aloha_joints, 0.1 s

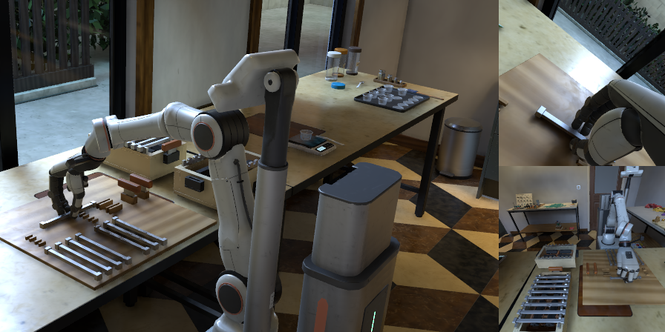R joints 8 13 99 -1 36 -23, 700 -54 32, 0 -1 -100, 100 -1 0, 14, tips 21 49 177, 34 84 178, 9 84 178, -14 57 93, -30 55 85. Torso joints 237. Base. Camera -575 1061 867, 49 -79 -38, -83 -55 8
[0.143, 0.226, 1.733, -0.020, 0.636, -0.395, 0.10, 0.021, 0.049, 0.177, 0.034, 0.084, 0.178, 0.009, 0.084, 0.178, -0.014, 0.057, 0.093, -0.030, 0.055, 0.085, 0.237, 0.000, 0.000, 0.000]

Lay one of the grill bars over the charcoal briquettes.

[0.142, 0.226, 1.735, -0.020, 0.632, -0.393, 0.04, 0.021, 0.054, 0.177, 0.034, 0.080, 0.178, 0.009, 0.080, 0.178, -0.014, 0.057, 0.093, -0.030, 0.055, 0.085, 0.237, 0.000, 0.000, 0.000]
